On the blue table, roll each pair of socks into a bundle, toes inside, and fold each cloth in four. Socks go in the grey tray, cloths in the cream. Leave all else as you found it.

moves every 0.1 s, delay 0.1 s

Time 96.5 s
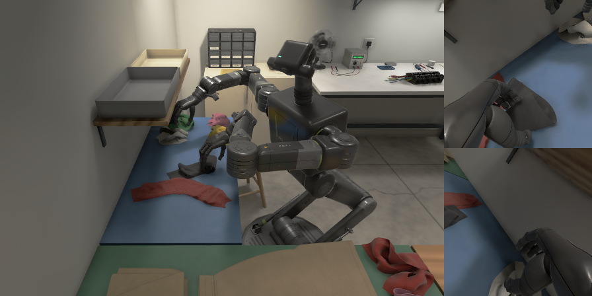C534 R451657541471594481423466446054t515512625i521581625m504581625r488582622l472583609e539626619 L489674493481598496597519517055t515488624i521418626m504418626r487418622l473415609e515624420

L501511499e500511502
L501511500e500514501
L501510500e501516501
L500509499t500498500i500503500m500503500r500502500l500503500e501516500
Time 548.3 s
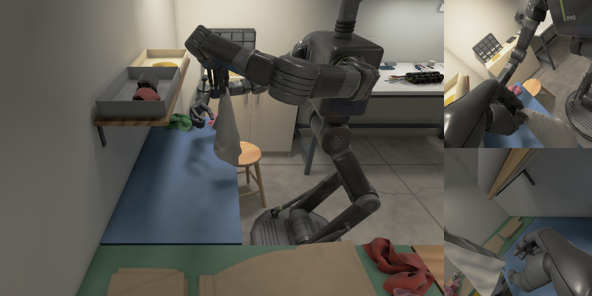C534 R484635508558522421419500441027t515526624i521568625m504568625r487568621l473571610e546627594 L500591480512599507472510404000t515457623i521445626m504446625r487451622l472449609e540555403

R504498499500494500500 L500499498500515500500
R504497499500494500500 L500499498499514500500
R503498500500496500500 L500499498499509500500
L501499500
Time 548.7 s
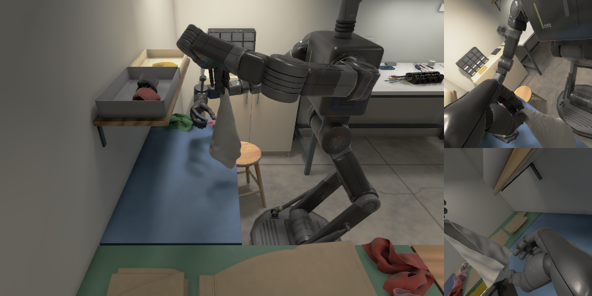C534 R486635508565522427425500434027t515526624i521568625m504568625r487568621l473571610e543625591 L500591479513599504452510413000t515457623i521445626m504446625r487451622l472449609e536556408

hold
hold
hold
hold
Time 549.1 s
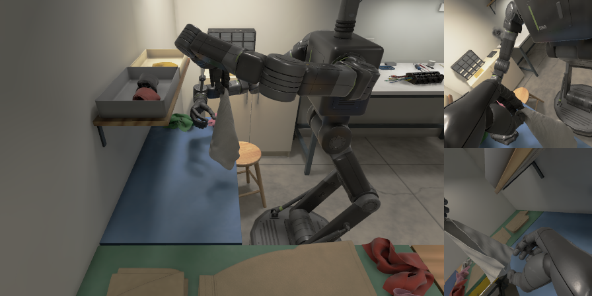C534 R486635508566522428426500433027t515526624i521568625m504568625r487568621l473571610e543625591 L500591479513599504450510414000t515457623i521445626m504446625r487451622l472449609e535556409

hold
L501499501
hold
hold
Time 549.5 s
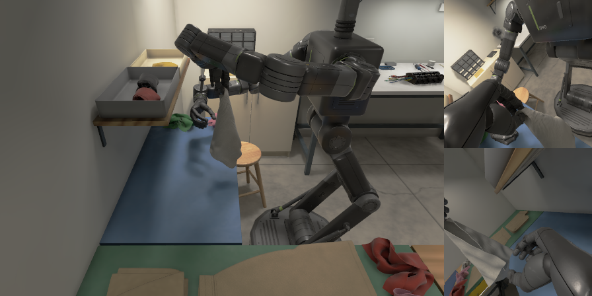C534 R486635508566522428426500433027t515526624i521568625m504568625r487568621l473571610e543625591 L500591479514599504450510414000t515457623i521445626m504446625r487451622l472449609e535556409

hold
hold
hold
hold
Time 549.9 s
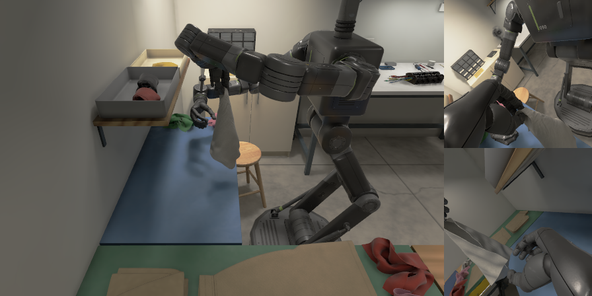C534 R486635508566522428426500433027t515526624i521568625m504568625r487568621l473571610e543625591 L500591479514599504450510414000t515457623i521445626m504446625r487451622l472449609e535556409

hold
hold
hold
hold
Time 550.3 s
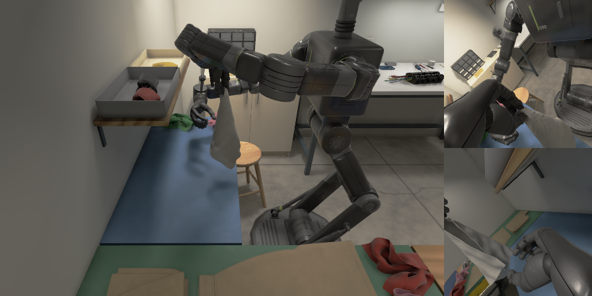C534 R486635508566522428426500433027t515526624i521568625m504568625r487568621l473571610e543625591 L500591479514599504450510414000t515457623i521445626m504446625r487451622l472449609e535556409

hold
hold
hold
hold
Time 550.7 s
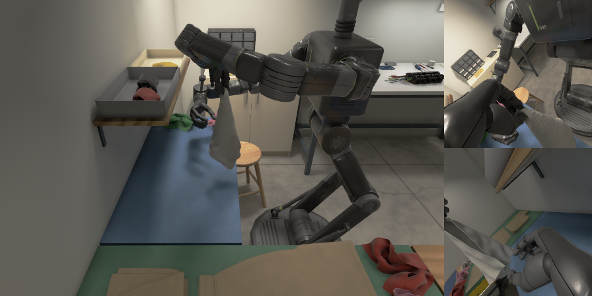C534 R486635508566522428426500433027t515526624i521568625m504568625r487568621l473571610e543625591 L500591479514599504450510414000t515457623i521445626m504446625r487451622l472449609e535556409

hold
hold
hold
hold
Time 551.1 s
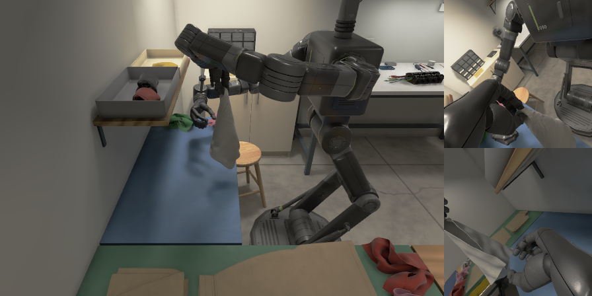C534 R486635508566522428426500433027t515526624i521568625m504568625r487568621l473571610e543625591 L500591479514599504450510414000t515457623i521445626m504446625r487451622l472449609e535556409

hold
hold
hold
hold
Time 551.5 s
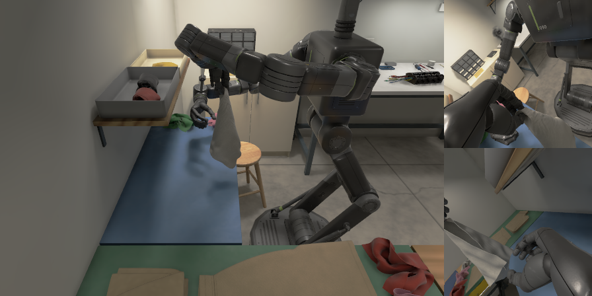C534 R486635508566522428426500433027t515526624i521568625m504568625r487568621l473571610e543625591 L500591479514599504450510414000t515457623i521445626m504446625r487451622l472449609e535556409

hold
hold
R502499491502498498500t500502500i500499500r500499500l500499500e493494496
R504498482505496496500t501506499i500497500m500499500r500498500l500498500
R505498478506495495500t500501500i500499500m500500501
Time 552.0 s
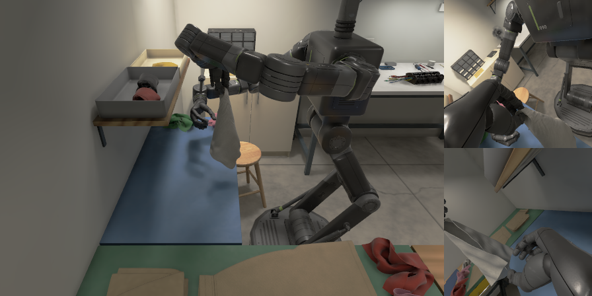C534 R486635505568522430427503431025t515527624i521567625m504568625r487568621l473570610e542624590 L500591479514599504450510414000t515457623i521445626m504446625r487451622l472449609e535556409

R505499479505496495500t500504499i500497499m500498500
R507500484503498496500t500498501i500501500
R510501490i500501500
R512502492t500498501i500501501
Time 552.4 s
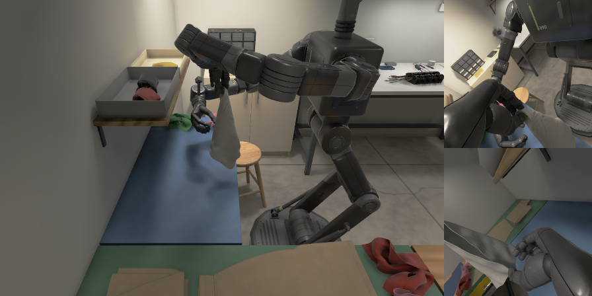C534 R489635497572521434431512429021t515529624i521565625m504566625r487566621l473569610e538622585 L499591479514599504450510414000t515457623i521445626m504446625r487451622l472449609e535556409

R511502492
R510501492
R510501492
R507501495
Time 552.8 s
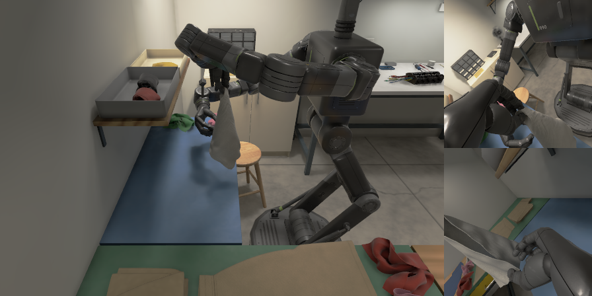C534 R493636494572521434431512429023t515528625i521566626m504566625r487566621l473569610e540624586 L500591479513599504450510414000t515457623i521445626m504446625r487451622l472449609e535556409

hold
hold
Rt500502500i500498500m500498500r500498500l500498500
Rt500505499i500496499m500499500
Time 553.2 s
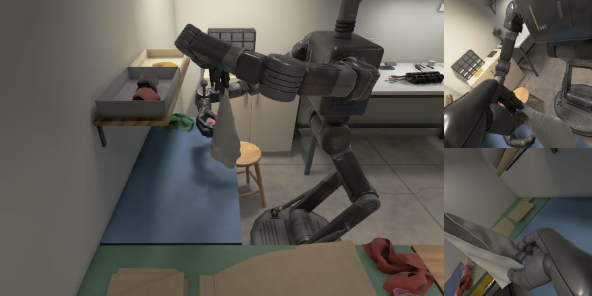C534 R494636493572521434431512429023t515528625i521566626m504566625r487566621l473569610e541625586 L500591479514599504450510414000t515457623i521445626m504446625r487451622l472449609e535556409

Rt500503500m500498500l500497500
Rt500502499m500499500r500497500l500497500
Rt500506498i500497499r500498500
Rt500501500i500501500
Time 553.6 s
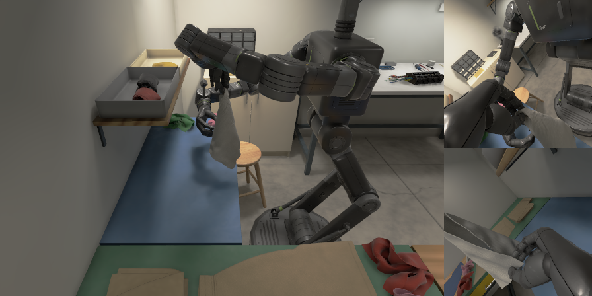C534 R494636493572521434431512429016t515532624i521562625m504564625r487563621l472565610e541625586 L500591479514599504450510414000t515457623i521445626m504446625r487451622l472449609e535556409

Rt500504499i500499500m500499500
Rt501508498i500497499m500497499
Rt500499501i500500501m500498500r500498500l500498500
Rt500497501i500502501m500500501r500495500l500496500
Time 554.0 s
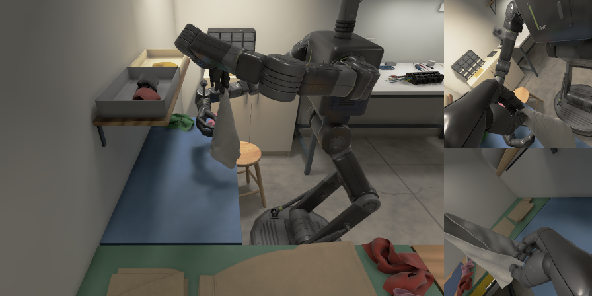C534 R494636493572521434431512429010t516537623i521561624m504563625r487563621l472564610e541625586 L500591479514599504450510414000t515457623i521445626m504446625r487451622l472449609e535556409

Rt499500500i499500500m500499500l500496500
Rt500499500i500499500m500499500r500498500l500498500
Rt500504499i500497499r500498500l500498500
Rt500498501i500500501m500498500r500501500l500500499
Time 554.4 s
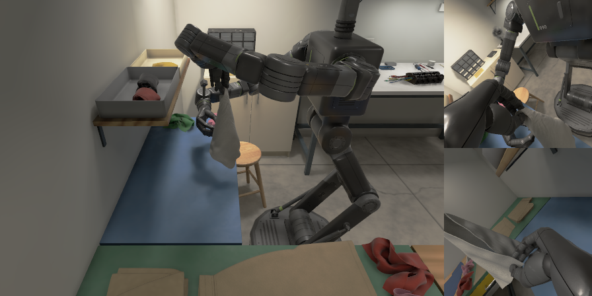C534 R494636493572521434431512429009t515536623i521560625m504561625r487558621l472560610e541625586 L500591479514599504450510414000t515457623i521445626m504446625r487451622l472449609e535556409

Ri500501500m500499500r500498500l500498500
Rt500503499i500498499m500498499r500498500l500498500
Rt500499500i500499500m500500501r500501500l500501500
Rt500505499i500497500m500499500r500502500
Rt501508498i500495499m500498499r500502500
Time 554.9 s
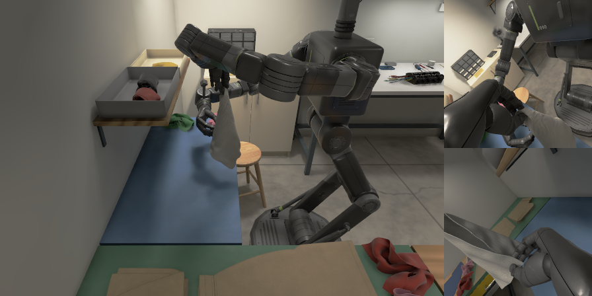C534 R494636493572521434431512429007t515537623i521559624m504560625r487557621l472558609e541625586 L500591479514599504450510414000t515457623i521445626m504446625r487451622l472449609e535556409

Rt500499501i500499500m500498500
Rt500498501i501500500m500499500r500495500l500495500
Rt500503499i500498500m500498500
Rt501511496i500494498m500496498r500495500l500495500
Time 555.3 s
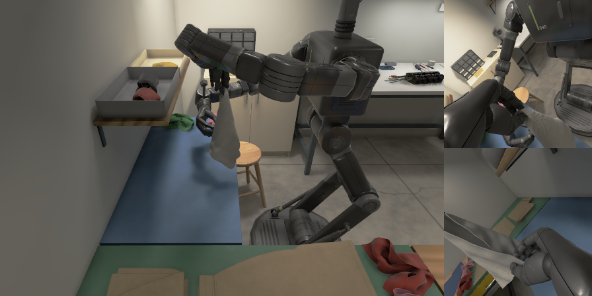C534 R494636493572521434431512429004t516539624i521557625m504558625r487558622l472560609e541625586 L500591479514599504450510414000t515457623i521445626m504446625r487451622l472449609e535556409

Ri499494498
Rt499499502i500498501m500497501r501500500l501500500
Rt499494502i500502501r500495500l500495500
Rm500497501
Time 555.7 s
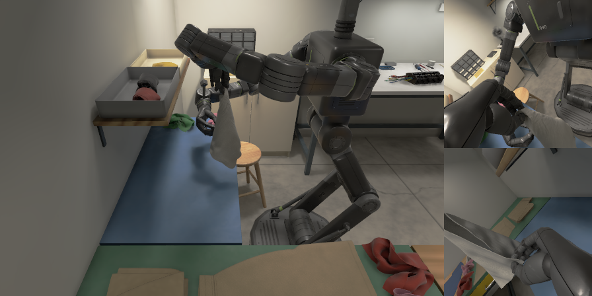C534 R494636493572521434431512429000t515542622i521556625m504555624r487553622l472555609e541625586 L500591479514599504450510414000t515457623i521445626m504446625r487451622l472449609e535556409

Rm500495500l500495500
Rm500495500r500497500l501497500
Rm500495500
Rt501504499i500498499m500500499r501500500l500501500
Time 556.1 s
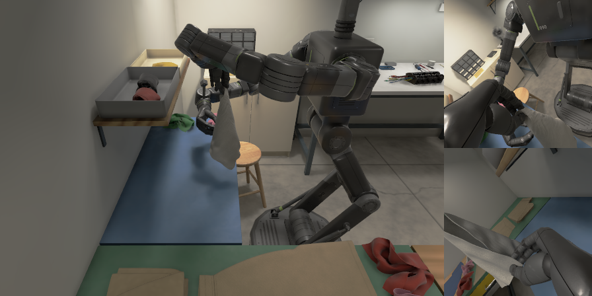C534 R494636493572521434431512429002t514536624i521557625m504550625r487548622l472550609e541625586 L500591479514599504450510414000t515457623i521445626m504446625r487451622l472449609e535556409

Rt501510497i499495498m500499498l500501500
Rt502515495i499492497m500498498
Rt501513496r499500500
hold
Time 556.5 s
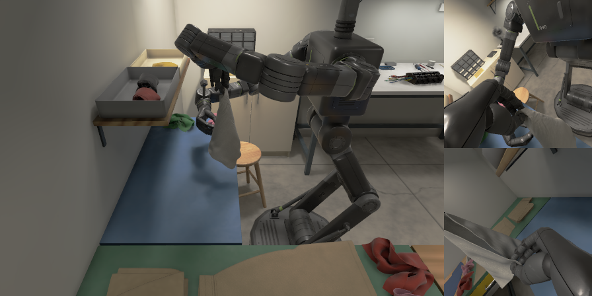C534 R494636493572521434431512429000t515540623i521555624m504550625r488548622l472550609e541625586 L500591479514599504450510414000t515457623i521445626m504446625r487451622l472449609e535556409

hold
Rt501511496
hold
hold
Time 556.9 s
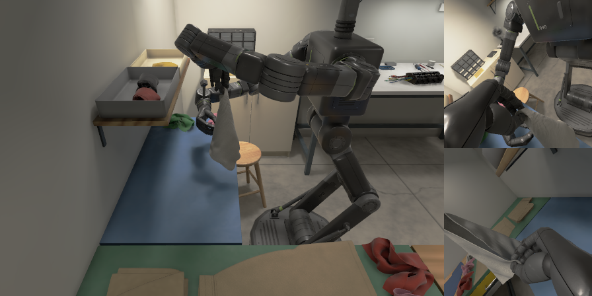C534 R494636493572521434431512429000t516542623i521555625m503550625r487548622l472550609e541625586 L500591479514599504450510414000t515457623i521445626m504446625r487451622l472449609e535556409

hold
hold
R501499501
hold
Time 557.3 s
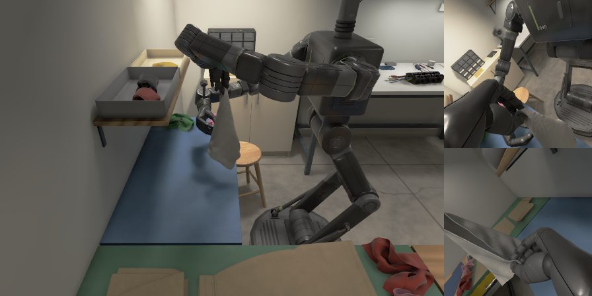C534 R494636493572521434431512429000t516542623i521555625m503550625r487548622l472550609e541625586 L500591479514599504450510414000t515457623i521445626m504446625r487451622l472449609e535556409

hold
hold
hold
hold
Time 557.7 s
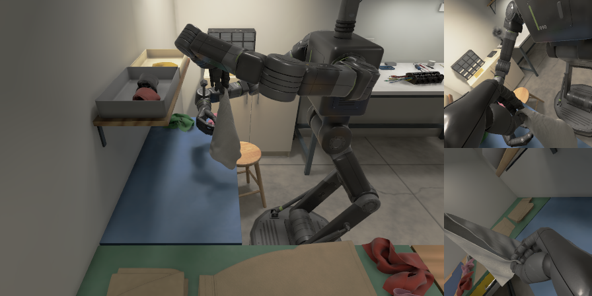C534 R494636493572521434431512429000t516542623i521555625m503550625r487548622l472550609e541625586 L500591479514599504450510414000t515457623i521445626m504446625r487451622l472449609e535556409

hold
hold
hold
hold
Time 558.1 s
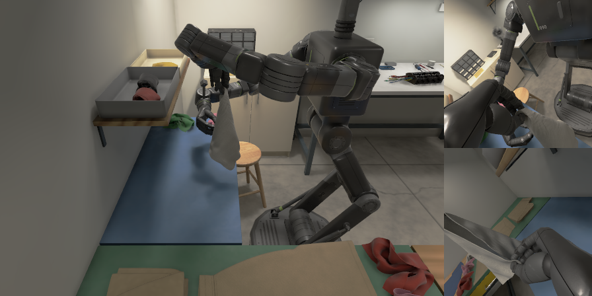C534 R494636493572521434431512429000t516542623i521555625m503550625r487548622l472550609e541625586 L500591479514599504450510414000t515457623i521445626m504446625r487451622l472449609e535556409

hold
hold
hold
hold
hold
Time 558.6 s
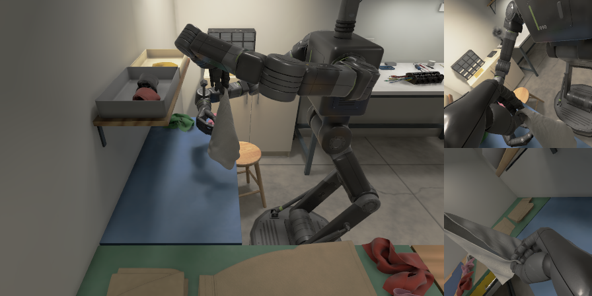C534 R494636493572521434431512429000t516542623i521555625m503550625r487548622l472550609e541625586 L500591479514599504450510414000t515457623i521445626m504446625r487451622l472449609e535556409

hold
hold
hold
R502494509504503504500 L501500500
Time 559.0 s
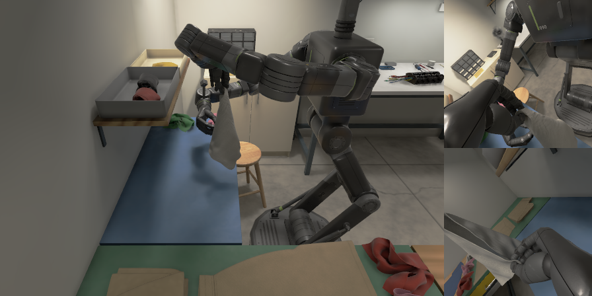C534 R494636493572521434431512429000t516542623i521555625m503550625r487548622l472550609e541625586 L500591479514599504450510414000t515457623i521445626m504446625r487451622l472449609e535556409

R502488516507507508500 L500501499500499500500
R502485520508508510500 L500501500500498500500
R502486519507508510500 L501501500
R501486518507508510500 L501501499500499500500
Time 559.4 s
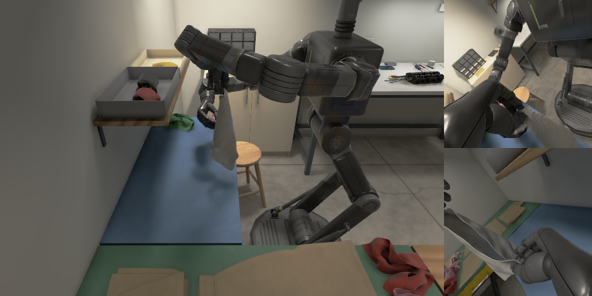C534 R494632499562536430423510437000t516542623i521555625m503550625r487548622l472550609e543622595 L499592479514599504451510413000t515457623i521445626m504446625r487451622l472449609e536557409

R502486518508508510500e505483529 L500502499500499500500
R502485518508508510500e505480528 L499502499500498500500
R502486518508508509500 L500501499
R502486517508508509500 L500501499500499501500
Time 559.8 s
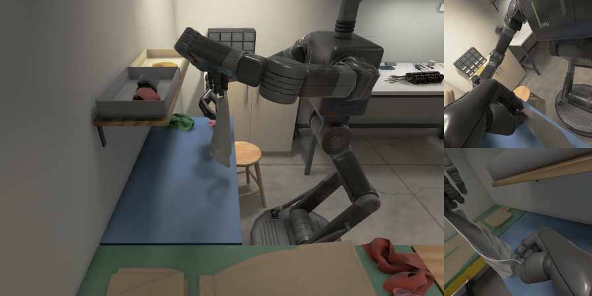C534 R494627507547552429415505448000t516542623i521555625m503550625r487548622l472550609e546615608 L499593478514599504453510412000t515457623i521445626m504446625r487451622l472449609e536557408

R502486516508508509500 L500502499500499501500
R502484513510508508500 L500502499500499500500
R502483510512508507500 L500503499500499500500
R502483508513507506500 L500504500500499500500
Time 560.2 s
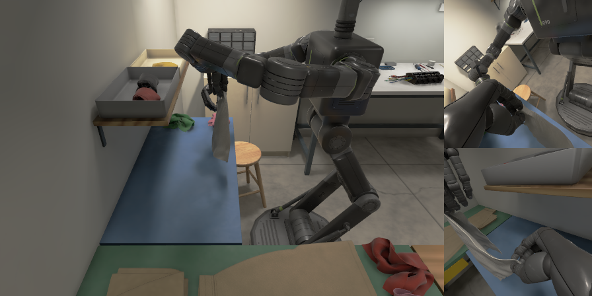C534 R493622513531567432409501459000t516542623i521555625m503550625r487548622l472550609e548607617 L498594478513599504454510412000t515457623i521445626m504446625r487451622l472449609e536558408

R502483508513508505500 L500504500500499500500e500500500
R502483508513508505500 L499504500500499500500e501498500
R502482508514508505500 L499503500
R502482507514507505500 L500503500500499500500
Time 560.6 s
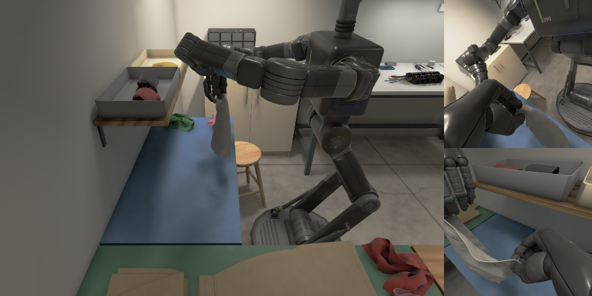C534 R493616517517581444405500470000t516542623i521555625m503550625r487548622l472550609e546599619 L497596478513599505456510411000t515457623i521445626m504446625r487451622l472449609e536558408

R502483507513507505500 L500504499
R502484507513508506500 L500505499500499500500
R502483507514508506500 L499504500
R502483507514508505500 L500504500500499500500
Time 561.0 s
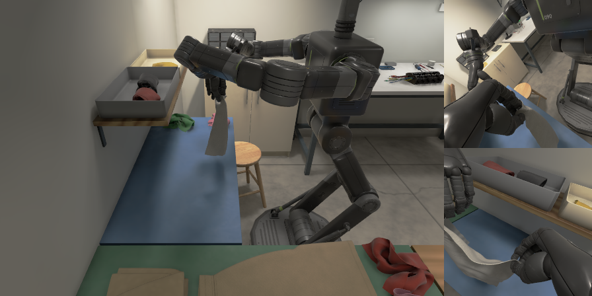C534 R493609521504592460402497482000t516542623i521555625m504550625r487548622l472550609e541592617 L497598477513599505457510410000t515457623i521445626m504446625r487451622l472449609e536559407

R502484507514507505500 L500504500
R502484507513507505500 L500504500500499500500
R502484507512507505500 L499503500
R502490504508505503500 L500501500500499501500
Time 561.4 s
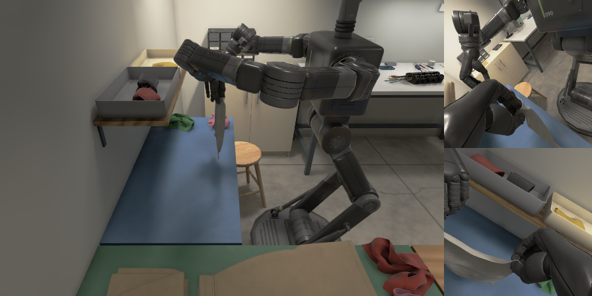C534 R493603525495597477401492491000t516542623i521555625m504550625r487548622l472550609e536584612 L496600477513599505458510410000t515457623i521445626m504446625r487451622l472449609e536560407

L501500500
R501499501501500500500
R501499501
hold
